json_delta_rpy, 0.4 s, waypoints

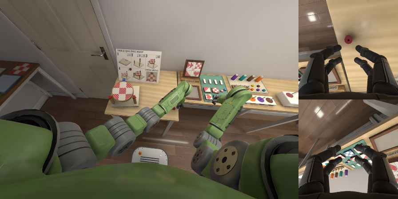R 513 -492 992, 33 -22 -92, 56 83 0, 34, tips 18 -25 146, 18 25 146, -18 25 147, -18 -25 146. L 524 -179 915, 12 -2 -99, 17 99 0, 35, tips 18 25 147, 18 -25 147, -18 -24 146, -18 25 147. Base. Camera 101 4 1662, 51 5 -86, 10 -99 0

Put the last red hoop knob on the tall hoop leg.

{"right": {"position": {"x": -0.2, "y": 2.6, "z": -0.1}, "thumb": {"thumb_x": 0.0, "thumb_y": 0.1, "thumb_z": 0.0}, "index": {"index_x": 0.0, "index_y": 0.6, "index_z": -0.1}, "middle": {"middle_x": 0.0, "middle_y": -0.6, "middle_z": 0.1}, "ring": {"ring_x": 0.0, "ring_y": 0.6, "ring_z": -0.3}}, "left": {"position": {"x": 0.8, "y": 1.8, "z": -0.9}, "grip": 0.28, "thumb": {"thumb_x": 0.0, "thumb_y": 0.1, "thumb_z": 0.0}, "index": {"index_x": 0.0, "index_y": -0.1, "index_z": -0.1}, "middle": {"middle_x": 0.0, "middle_y": 0.1, "middle_z": 0.1}, "ring": {"ring_x": 0.0, "ring_y": -0.4, "ring_z": 0.1}}, "base": {"forward": 0.2, "left": 0.1, "turn_left": 0.0}}
